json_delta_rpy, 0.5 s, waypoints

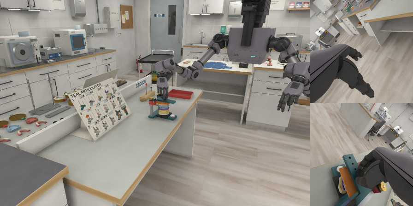R 629 -335 152, 1 1 -100, 70 71 2, 19, tips 13 29 124, 22 63 125, 5 64 125, -11 40 60, -27 38 55. L 470 360 214, 0 0 -100, -98 17 0, 96, tips 15 10 124, 26 -103 125, 5 -104 125, -11 -40 66, -27 -37 59. Base. Camera 1729 465 650, -72 -58 -37, -63 78 0

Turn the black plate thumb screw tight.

{"right": {"position": {"x": -0.1, "y": 0.3, "z": 0.6}, "rotation": {"roll": 0.2, "pitch": -0.2, "yaw": -8.3}, "grip": 0.05, "thumb": {"thumb_x": 5.1, "thumb_y": 31.4, "thumb_z": -13.1}, "index": {"index_x": -0.9, "index_y": -15.7, "index_z": -5.7}, "middle": {"middle_x": 0.0, "middle_y": -16.5, "middle_z": -7.7}, "ring": {"ring_x": -0.1, "ring_y": 1.4, "ring_z": -3.7}, "little": {"little_x": -0.1, "little_y": 1.4, "little_z": -2.6}}, "left": {"position": {"x": -0.1, "y": -0.3, "z": -0.3}, "thumb": {"thumb_x": 0.1, "thumb_y": 0.1, "thumb_z": 0.1}, "index": {"index_x": 0.1, "index_y": 0.0, "index_z": 0.0}, "middle": {"middle_x": 0.0, "middle_y": -0.5, "middle_z": 0.0}, "ring": {"ring_x": -0.1, "ring_y": 0.0, "ring_z": 0.1}, "little": {"little_x": -0.4, "little_y": -0.4, "little_z": -0.4}}}
